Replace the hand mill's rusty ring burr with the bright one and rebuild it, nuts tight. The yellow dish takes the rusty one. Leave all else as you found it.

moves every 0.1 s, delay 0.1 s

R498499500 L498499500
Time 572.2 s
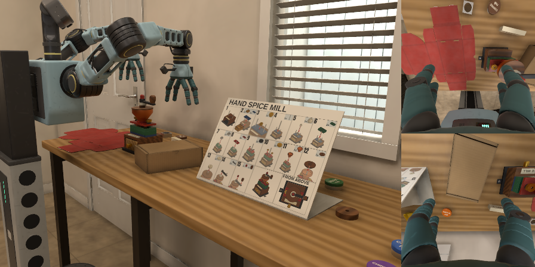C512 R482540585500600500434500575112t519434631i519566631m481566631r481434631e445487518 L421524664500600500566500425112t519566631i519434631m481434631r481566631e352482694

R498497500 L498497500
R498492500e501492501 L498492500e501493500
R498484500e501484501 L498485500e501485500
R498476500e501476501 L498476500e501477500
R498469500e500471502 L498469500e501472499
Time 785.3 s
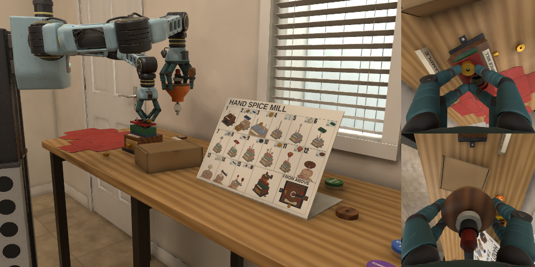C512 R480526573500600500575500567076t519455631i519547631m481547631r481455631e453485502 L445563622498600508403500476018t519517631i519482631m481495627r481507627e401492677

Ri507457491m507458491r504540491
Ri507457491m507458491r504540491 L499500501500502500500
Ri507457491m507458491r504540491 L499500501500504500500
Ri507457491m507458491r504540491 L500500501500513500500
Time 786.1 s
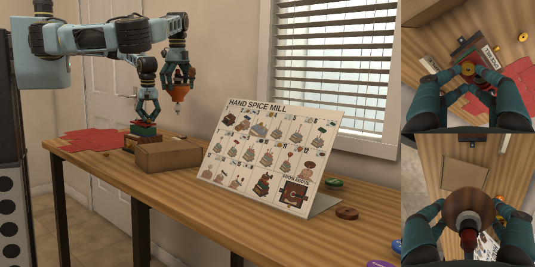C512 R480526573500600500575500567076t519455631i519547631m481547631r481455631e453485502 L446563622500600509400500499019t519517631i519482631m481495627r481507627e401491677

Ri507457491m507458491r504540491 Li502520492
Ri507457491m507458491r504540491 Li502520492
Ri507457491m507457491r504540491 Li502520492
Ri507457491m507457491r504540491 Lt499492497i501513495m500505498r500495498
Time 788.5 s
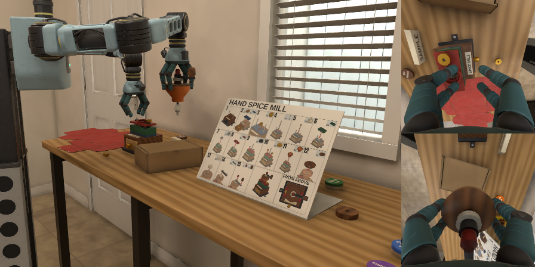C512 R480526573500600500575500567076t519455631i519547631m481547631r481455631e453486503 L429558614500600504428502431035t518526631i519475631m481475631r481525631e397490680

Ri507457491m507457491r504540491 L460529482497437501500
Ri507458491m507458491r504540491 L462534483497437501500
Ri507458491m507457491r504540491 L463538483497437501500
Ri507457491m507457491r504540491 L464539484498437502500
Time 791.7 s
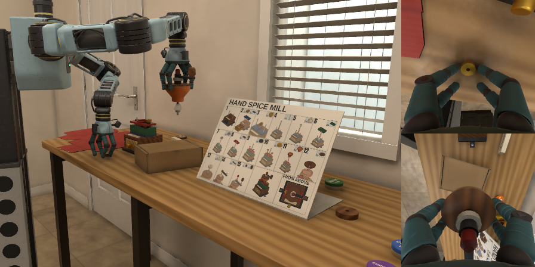C512 R480526573500600500575500567076t519455631i519547631m481547631r481455631e453486503 L401597601495600493581500441027t518520631i519477631m481478631r481522631e390520677

Ri507458491m507457491r503540491 Lt500496500i500505500m500506500r500495500
Ri507458491m507457491r503540491 Lt500501500i500501500m500504500r500496500
Ri507458491m507457491r503540491 Lt500499500i500502499m500502499r500499500
Ri507458491m507457491r503540491 Lt500494498i500510497m500508497r500492498
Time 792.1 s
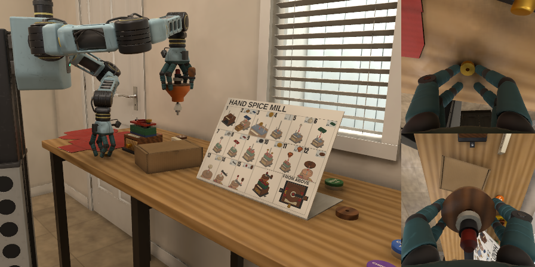C512 R480526573500600500575500567076t519455631i519547631m481547631r481455631e453486503 L401597601495600493581500441024t518519631i519479631m481483631r481518631e390520677

Ri507458491m507457491r503540491 Lt500489496i500517494m500515494r500486495
Ri507458491m507457491r503540491 L499497500t500487495i500520493m500517493r500483493
Ri507458491m507457491r503540491 L499491500t500486495i500520492m500514494r500486494
Ri507458491m507457491r503540491 L500482502500495500500i500520492
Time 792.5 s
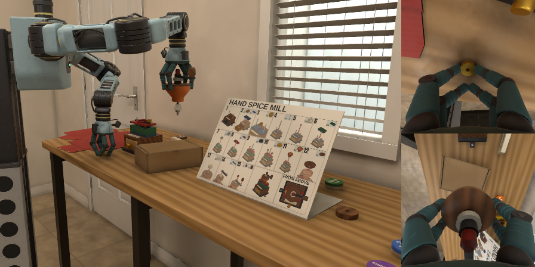C512 R480526573500600500575500567076t519455631i519547631m481547631r481455631e453486503 L401596601495600493581500441020t518517630i519481631m481495627r481507627e390520677

Ri507458491m507457491r503540491 L505471507501483500500
Ri507458491m507457491r503540491 L512462513502468500500r500493497
Ri507458491m507457491r503540491 L517456520503453500500
Ri507458491m507457491r503540491 L522453524504443500500e489485517
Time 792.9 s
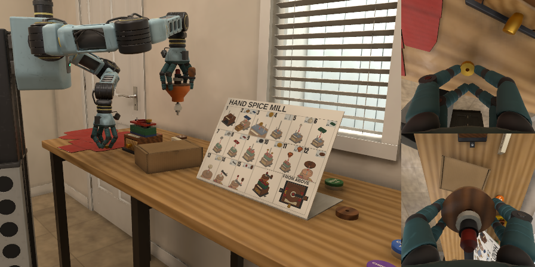C512 R480526573500600500575500567076t519455631i519547631m481547631r481455631e453486503 L404585604497600494594501465019t518516630i519481631m481495627r481507627e388517681

Ri507458491m507457491r503540491 L524452527504438500500e489483517
Ri507458491m507457491r503540491 L525451527503436500500e491482515
Ri507458491m507457491r503540491 L525451527502435499500e491482514
Ri507458491m507457491r503540491 L525453528502434499500
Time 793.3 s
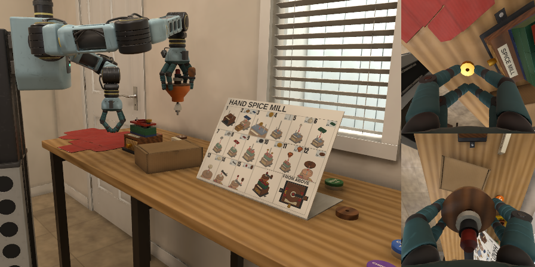C512 R480526573500600500575500567076t519455631i519547631m481547631r481455631e453486503 L412570613501600496595501532019t518516630i519481631m481495627r481507627e385511686

Ri507458491m507457491r503540491 L527457530501434498500
Ri507458491m507457491r503540491 L530463533501434498500
Ri507458491m507457491r503540491 L533469536500435497500
Ri507458491m507457491r503540491 L534476538500436497500
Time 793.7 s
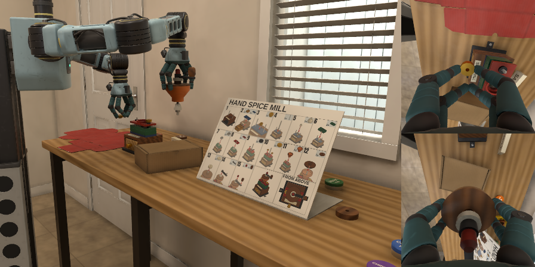C512 R480526573500600500575500567076t519455631i519547631m481547631r481455631e453486503 L422558623504600499550499587019t518516630i519481631m481495627r481507627e382507690

Ri507458491m507457491r503540491 L534482538499440497500
Ri507458491m507457491r503540491 L532487535499447497500
Ri507458491m507457491r503540491 L525491527499459497500
Ri507458491m507457491r503540491 L517494518499472497500
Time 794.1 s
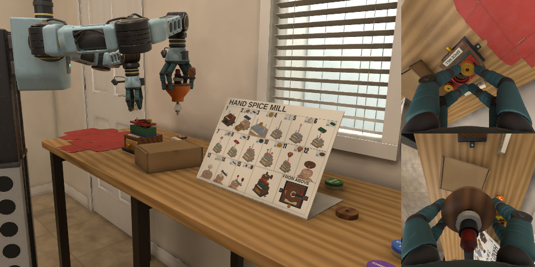C512 R480526573500600500575500567076t519455631i519547631m481547631r481455631e453486503 L433553634507600501491500600019t518516630i519481631m481495627r481507627e380505691

Ri507458491m507457491r503540491 L508497510500484498500
Ri507458491m507457491r503540491 L503498504500493499500
Ri507458491m507457491r503540491 L500499501e501497500
Ri507458491m507457491r503540491 Le501497500
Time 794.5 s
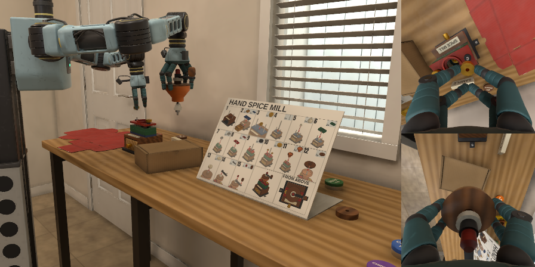C512 R480526573500600500575500567076t519455631i519547631m481547631r481455631e453486503 L435552636508600502477500597019t518516630i519481631m481495627r481507627e379505692

Ri507458491m507457491r503540491
Ri507458491m507457491r503540491
Ri507458491m507457491r503540491
Ri507458491m507457491r503540491 L498500500
Ri507458491m507457491r503540491 L498505500500496500500
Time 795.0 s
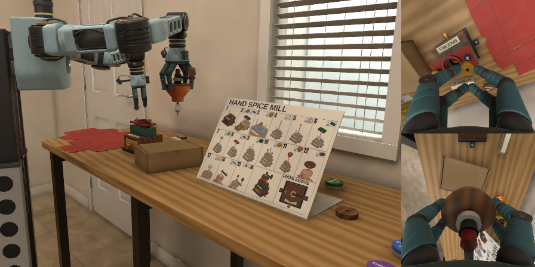C512 R480526573500600500575500567076t519455631i519547631m481547631r481455631e453486503 L435552636508600502478500597019t518516630i519481631m481495627r481507627e379504692

Ri507458491m507457491r503540491 L498510501500491500500
Ri507458491m507457491r503540491 L497517501500485500500
Ri507458491m507457491r503540491 L497521502500481500500
Ri507458491m507457491r503540491 L497521501500484500500
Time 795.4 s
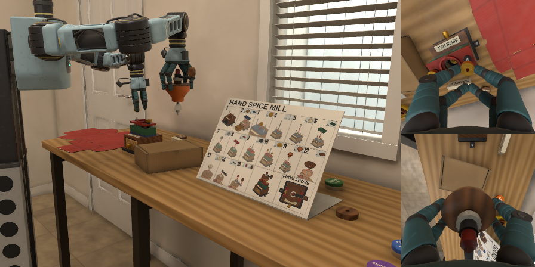C512 R480526573500600500575500567076t519455631i519547631m481547631r481455631e453486503 L435557637508600503465500594019t518516630i519481631m481495627r481507627e379506691

Ri507458491m507457491r503540491 L498517501
Ri507458491m507457491r503540491 L498513500
Ri507458491m507457491r503540491 L499510500
Ri507458491m507457491r503540491
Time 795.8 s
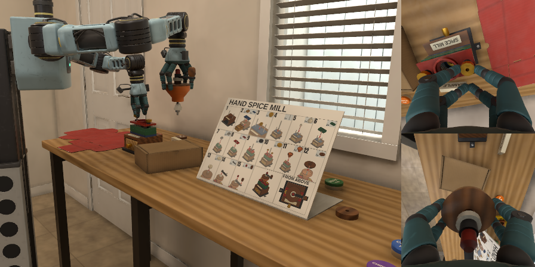C512 R480526573500600500575500567076t519455631i519547631m481547631r481455631e453486503 L435562637508600503457500590019t518516630i519481631m481495627r481507627e378509691

Ri507458491m507457491r503540491
Ri507458491m507457491r503540491
Ri507458491m507457491r503540491
Ri507458491m507457491r503540491
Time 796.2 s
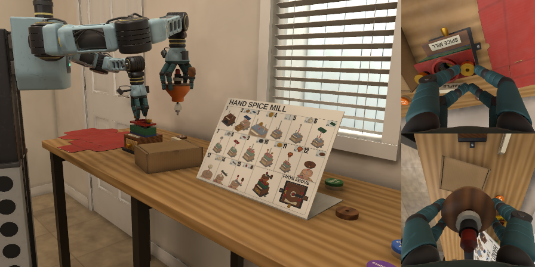C512 R480526573500600500575500567076t519455631i519547631m481547631r481455631e453486503 L435563637508600503457500590019t518516630i519481631m481495627r481507627e378509691

Ri507458491m507457491r503540491
Ri507458491m507457491r503540491 L499500499500501500500
Ri507458491m507457491r503540491 L499500499500503500500
Ri507458491m507457491r503540491 L499500497500515500500
Ri507458491m507457491r503540491 L500500494500538500500
